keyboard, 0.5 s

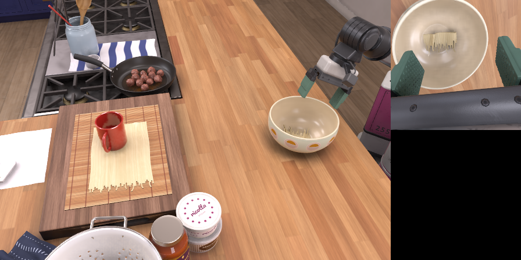R 327 591 777, -39 90 -19, -92 -40 -2, 94. Camera 792, -1 67 74, 100 2 0

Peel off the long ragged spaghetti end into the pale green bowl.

esc
